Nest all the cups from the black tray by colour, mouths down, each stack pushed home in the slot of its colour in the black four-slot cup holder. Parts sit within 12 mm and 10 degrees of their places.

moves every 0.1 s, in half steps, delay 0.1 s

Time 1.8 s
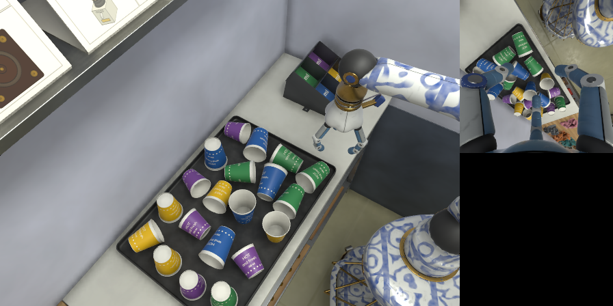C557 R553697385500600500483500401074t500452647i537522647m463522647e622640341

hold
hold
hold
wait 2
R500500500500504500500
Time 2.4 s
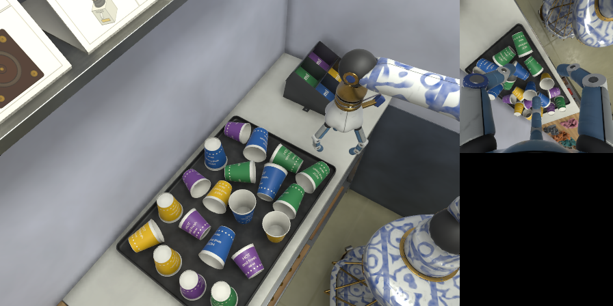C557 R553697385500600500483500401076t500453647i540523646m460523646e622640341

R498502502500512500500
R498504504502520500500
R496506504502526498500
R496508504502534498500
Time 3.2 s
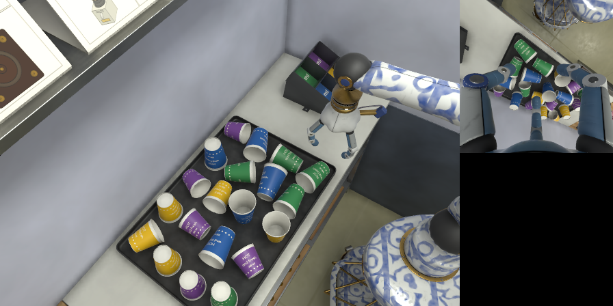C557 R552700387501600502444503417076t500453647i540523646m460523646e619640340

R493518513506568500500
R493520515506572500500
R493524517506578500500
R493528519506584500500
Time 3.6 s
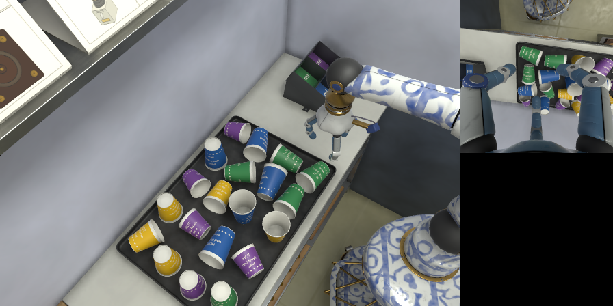C557 R551703389504600505414506450076t500453647i540523646m460523646e614640339

R493530521506588502500e474504506
R496532522508590501500e479504512
R498534524508594501500e477504512
R496538522508594501500e475506512
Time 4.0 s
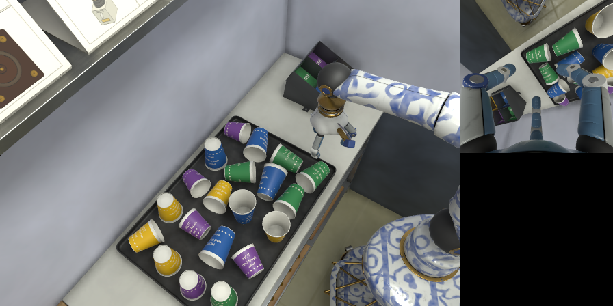C557 R550711394508600506402506520076t500453647i540523646m460523646e608641339

R498540524508598501500e475506514
R502542526508600501500e475506516
R502544524510602501500e477508520
R504546524510602501500e480508522
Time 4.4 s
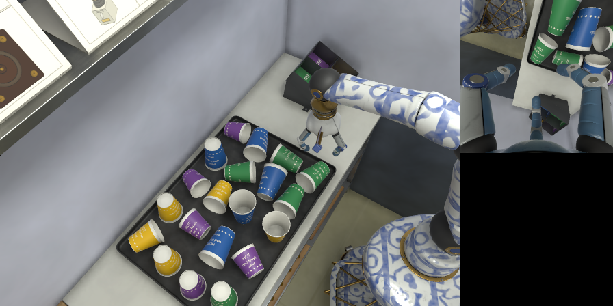C557 R549720399511599504441503581076t500453647i540523646m460523646e602643343

R506546526510602501500e480510524
R506546526508600501500e482510525
R508546523508598501500e484510527
R510546521508596499500e488508529
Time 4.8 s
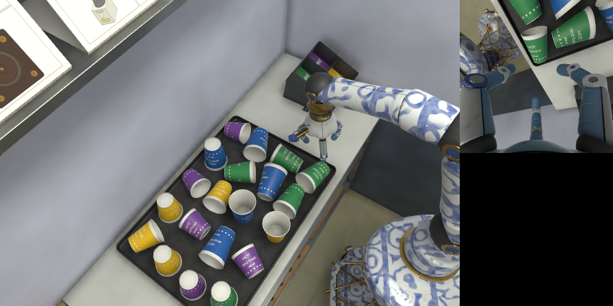C557 R550730405514599501511498599076t500453647i540523646m460523646e598645348

R509544519508592499500e490510531
R509542519508590499500e492510529
R511540517508586497500e494510529
R511538515506580498500e496510528
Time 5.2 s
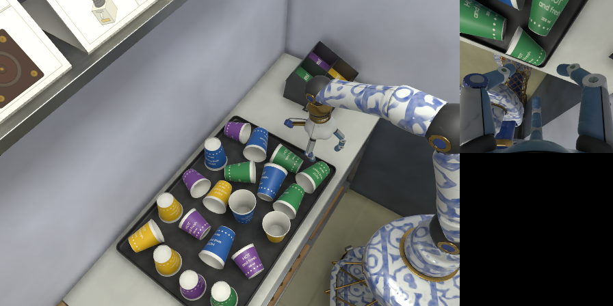C557 R552739409514599496571492570076t500453647i540523646m460523646e595647354

R509536513506576498500e498510528
R509534511504570498500e500510526
R511530509504564498500e500508524
R509528509504558498500e501508520
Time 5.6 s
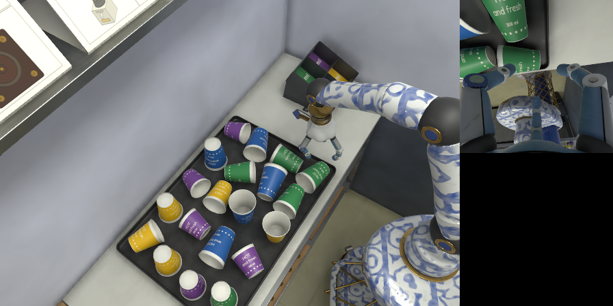C557 R554747411514599491597489522076t500453647i540523646m460523646e594649360

R507524508502550498500e501506520
R506520506502544498500e501506518
R506516506502538498500e503504514
R506512504502530498500e503504512
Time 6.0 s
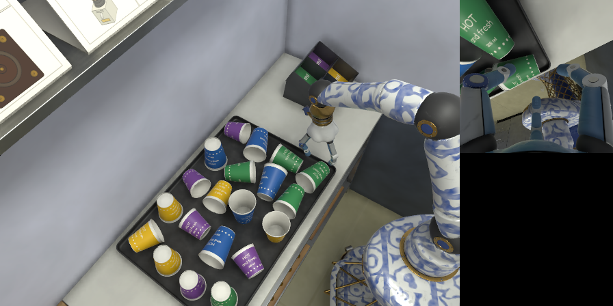C557 R556752413512599488598486486076t500453647i540523646m460523646e594651365

R504510502500522498500e503504508
R502506502500512500500e500502506
R500502502500506500500
hold
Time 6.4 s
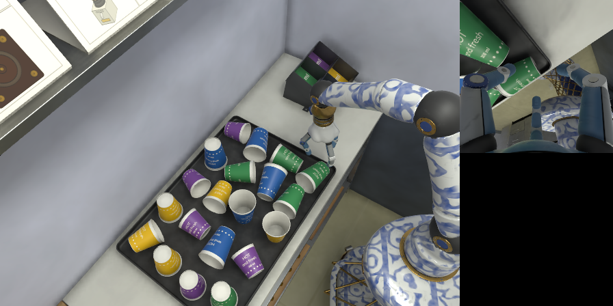C557 R557754413511598487595486472076t500453647i540523646m460523646e595652367

R500500500
hold
hold
R502514496
R503530492502502500500
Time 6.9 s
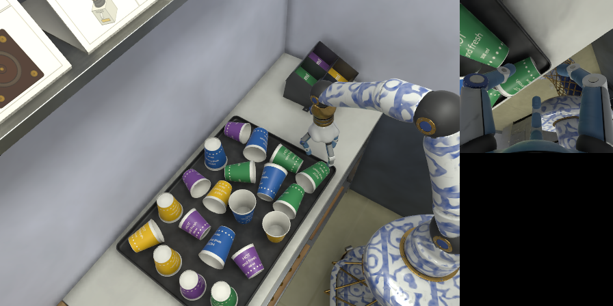C557 R557754413511598487595485472076t500453647i540523646m460523646e594652367

R505546492
R508552493t500503500i498498500m502498500
R508552493t500505500i496497500m504497500
R506546494t500505500
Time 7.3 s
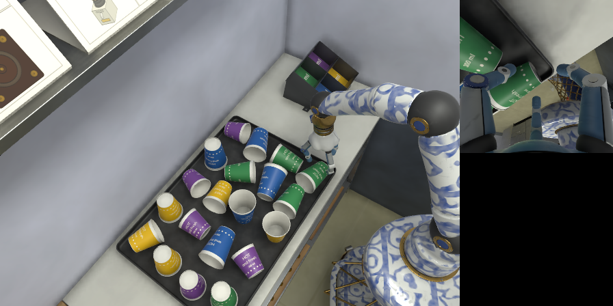C557 R558764412511599487595485471074t500455647i539522646m461522646e592653369

R504534494t500505500i496498500m504498500
R502522496t500505500i496498500m504498500
Rt500504499i496498499m504498499
Rt500506498i493496498m508495498
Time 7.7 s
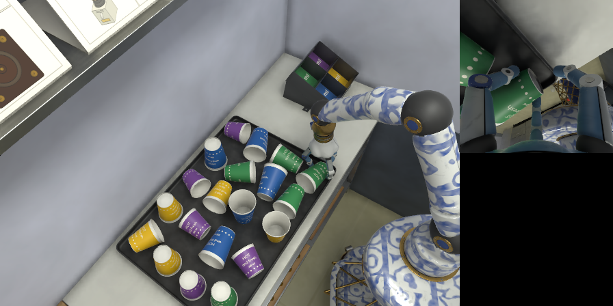C557 R559771411511599487595485471064t500460647i534520646m465521646e590655371

R500500500t500508498i490494497m511492497
hold
R500496500t500510498i493496499m510490498
R500478502496494500500i497498500m508490498
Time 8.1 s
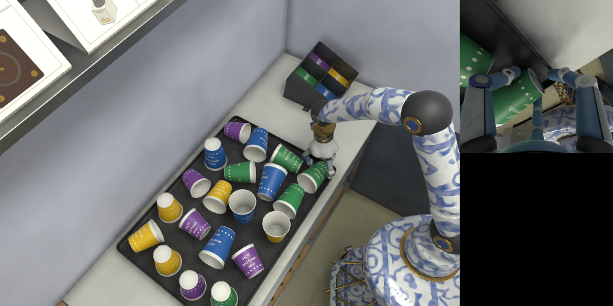C557 R559771411511599487595486471053t500462646i525514644m469521646e590655371

R499460508490484503500t500507499i501501501m505491499
R495456518473456508500t500504499i504502501m503492499
R494464529457430517500t500503500i505503502m501494500e517534567
R494480529456428527500t500502500i505503502m501495500
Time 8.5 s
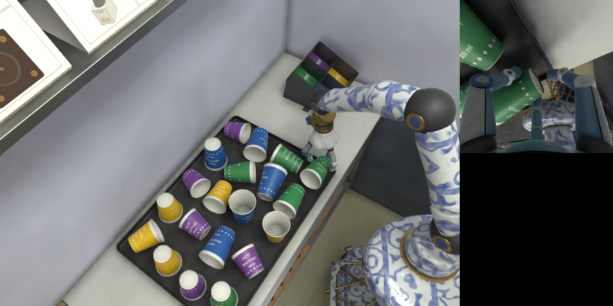C557 R558763413511597477599487495053t500463646i525514644m468520646e592656373

R495492520460438535500t500501500i504503501m501497499
R493498515465446537500i503502501
R493500515467448539500t500501500i503502501m501498500
R493496513471452546500t500501500i502501500m501499500
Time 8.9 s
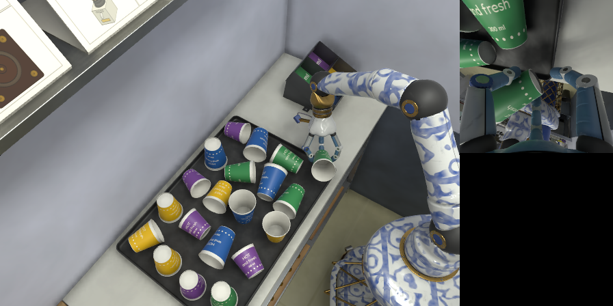C557 R556760417504589455590516539057t500462647i530517646m467519646e596664387

R495492510476458554500i502501500
R497490508480462558500m501499500
R495490508480462560500t500501500e547536543
R497486508486466561500e553530536
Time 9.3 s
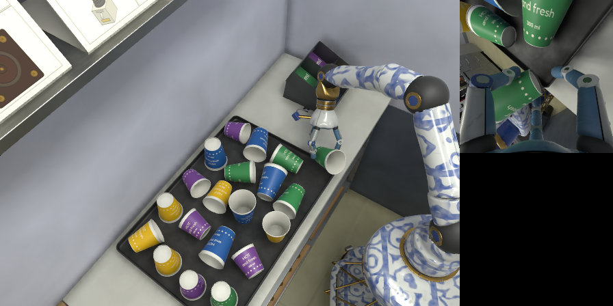C557 R555758418487579439560555559059t500462647i532518646m467519647e603671396

R499482508495470565500e558520526
R500480506499474568500
R501480508499476568500
R505478508505480570500
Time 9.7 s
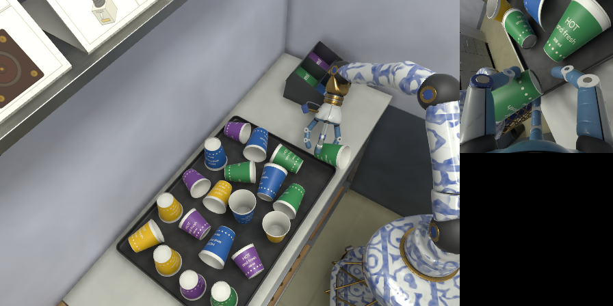C557 R554754420467566432514575565060t500462647i532519646m467519647e615676402

R509474507513484569500
R510474505517488569500
R509476507519490569500
R513476507525494568500e580520498
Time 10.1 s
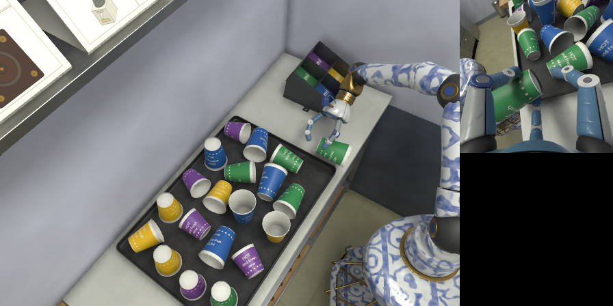C557 R555748421445550433470563572060t500462647i532519646m467520647e628679404

R516476503531498566500e586518492
R518476503533500564500e583520488
R518480503535502564500e581528488
R518482503538506557500e581528482
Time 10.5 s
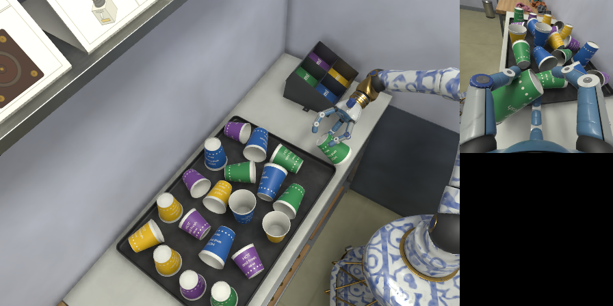C557 R557742423426533442447524581060t500462647i532519646m467520647e645682403

R520484499542508553500e582528476
R520486497544510551500e580536476
R520488497544512549500e580550476
R518490497539514543500e570550475
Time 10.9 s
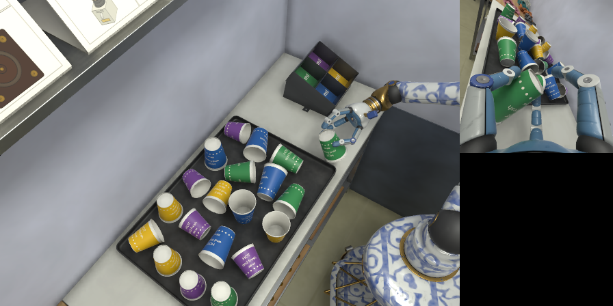C557 R561739423412518456452477585060t500462647i532519646m467520647e662689398

R514492497535512534500e557546478
R506496498522508520500e533528486
hold
R500500500
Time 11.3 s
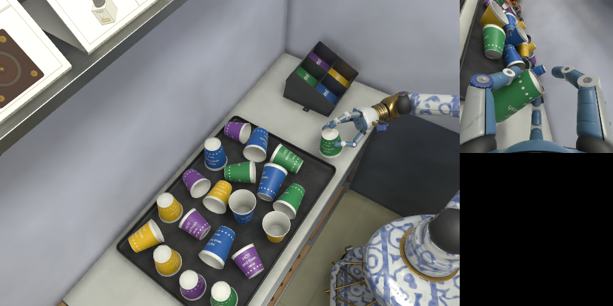C557 R563737423407507465466451580060t500462647i532519646m467520647e674697394

hold
B501499500
B505492500
B512479500
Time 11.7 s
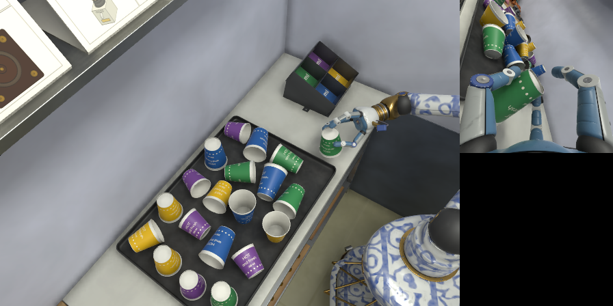C557 R563737423407507465466451581060t500462647i532519646m467520647e674697394

B519467500
B522462500
B521465500
B515476499
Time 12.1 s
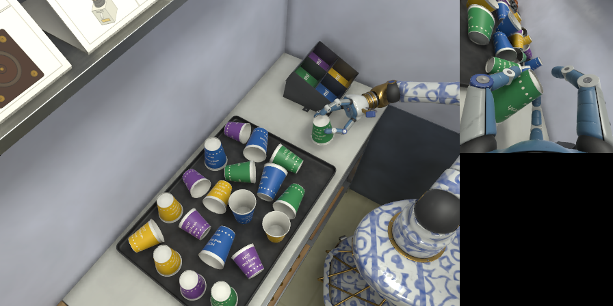C557 R558737438407507465466452581060t500462647i532519646m467520647e669697407

B507489499
hold
hold
hold
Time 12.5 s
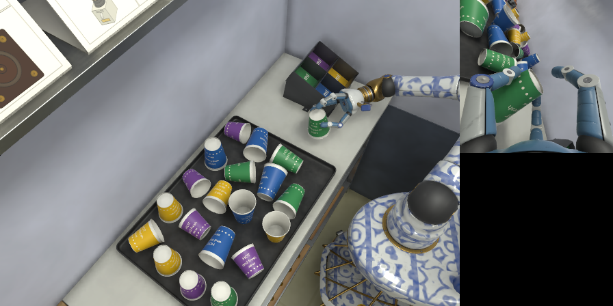C557 R556737443407507465466451581060t500462647i532519646m467520647e667697414

hold
hold
R500514502502500500500
R502530502502500502500
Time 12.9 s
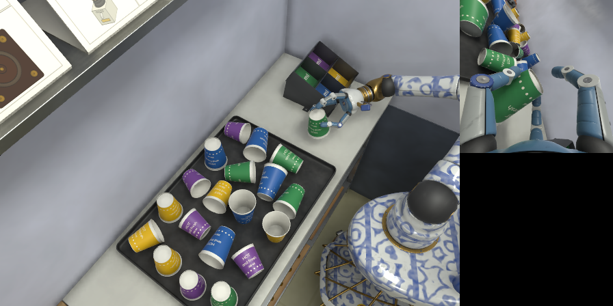C557 R556737443407507465466451581060t500462647i532519646m467520647e667697414

R502542502502500502500
R502548500
R500550500
R500546500
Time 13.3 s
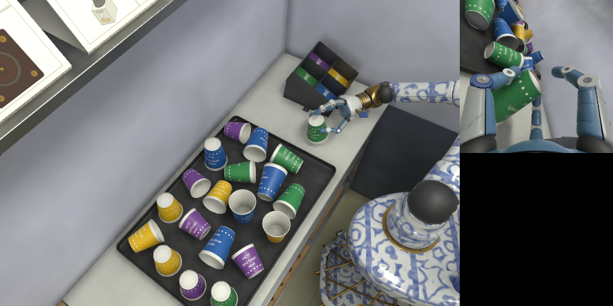C557 R556747444406507465467450580060t500462647i532519646m467520647e667703416

R500534498
R500520500
R506512504
R514508505t500501500
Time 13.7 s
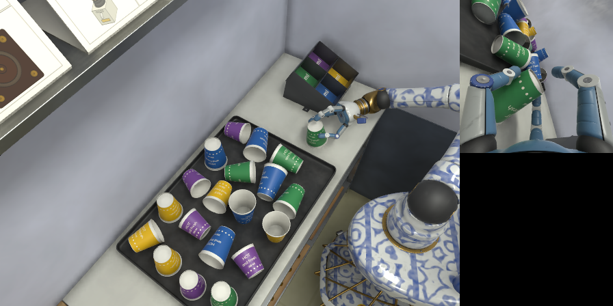C557 R556753444406507465467450580060t500462647i532519646m467520647e666708418

R518506505t500501500m500499500
R516506505t500499500m499500500
R510506503t500498500i501501500
R502504502t500497500i502501500m498501500
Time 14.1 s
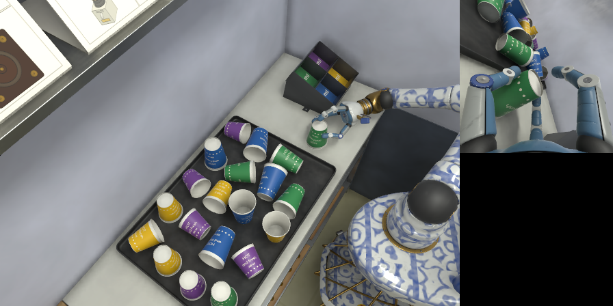C557 R560755445406507466467450580061t500461647i532519646m466520647e667709417

Rt500497500i503502500m497501500
Rt500495500i506503500m495503500
R500500500t500490500i510506500m491505500
Ri509505500
